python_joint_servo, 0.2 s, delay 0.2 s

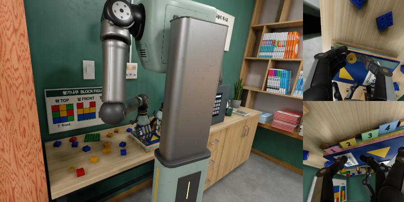R joints 25 45 -73 101 -42 -18 -61, 323 -75 58, -3 52 -85, -100 4 6, 30, tips 0 -24 145, 23 103 129, 0 24 147, -23 103 129. L joints -18 8 -34 108 -29 -92 -98, 241 34 65, -6 -1 -100, 95 31 -6, 34, tips 0 27 144, 23 -24 146, 0 -26 146, -23 -26 147. Torso joints 916. Base. Camera -562 388 534, 86 -43 -26, -43 -90 7
right.servo_j([0.437, 0.782, -1.273, 1.759, -0.729, -0.318, -1.064])
right.gripper.move(0.030)
right.move_thumb(0.000, -0.024, 0.145)
right.move_index(0.023, 0.103, 0.129)
right.move_middle(0.000, 0.024, 0.147)
right.move_ring(-0.023, 0.103, 0.129)
left.servo_j([-0.309, 0.142, -0.589, 1.888, -0.512, -1.598, -1.711])
left.gripper.move(0.034)
left.move_thumb(0.000, 0.027, 0.144)
left.move_index(0.023, -0.024, 0.146)
left.move_middle(0.000, -0.026, 0.146)
left.move_ring(-0.023, -0.026, 0.147)
torso.move(0.916)
base.move(0.000, 0.000, 0.000)

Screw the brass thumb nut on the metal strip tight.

right.servo_j([0.439, 0.774, -1.276, 1.740, -0.739, -0.312, -1.061])
right.gripper.move(0.033)
right.move_thumb(0.000, -0.027, 0.147)
right.move_middle(0.000, 0.023, 0.147)
left.servo_j([-0.321, 0.226, -0.721, 1.935, -0.093, -1.529, -1.023])
left.gripper.move(0.035)
left.move_thumb(0.000, 0.027, 0.145)
left.move_index(0.023, -0.025, 0.146)
left.move_ring(-0.023, -0.026, 0.146)
